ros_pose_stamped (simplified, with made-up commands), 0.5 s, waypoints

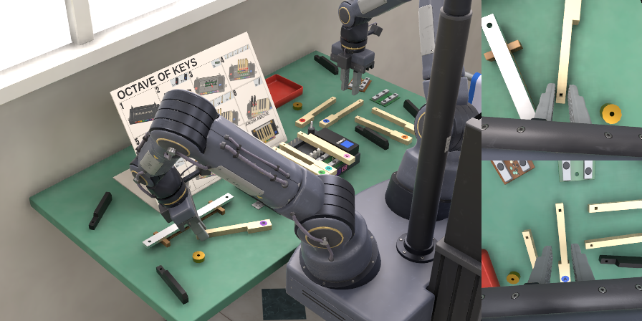R 461 -375 77, 0 0 -100, -100 -1 0, 25. L 362 255 18, -21 -37 -91, -87 50 -1, 18. Base. Camera -619 1057 1132, 59 -55 -59, -70 -72 -2
right_pose: {position: {x: 0.4613, y: -0.3754, z: 0.0770}, orientation: {x: 0.712, y: -0.702, z: 0.000, w: 0.001}}
right_gripper: {position: 0.0255}
left_pose: {position: {x: 0.3621, y: 0.2553, z: 0.0185}, orientation: {x: 0.489, y: -0.845, z: 0.111, w: 0.186}}
left_gripper: {position: 0.0177}
base: {forward: 0.0000, left: 0.0000, turn_left: 0.000}

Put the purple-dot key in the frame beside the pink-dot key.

right_pose: {position: {x: 0.4614, y: -0.3753, z: 0.0770}, orientation: {x: 0.712, y: -0.702, z: 0.000, w: 0.001}}
left_pose: {position: {x: 0.3593, y: 0.2498, z: 0.0735}, orientation: {x: 0.525, y: -0.826, z: 0.115, w: 0.170}}
base: {forward: 0.0001, left: 0.0000, turn_left: 0.000}
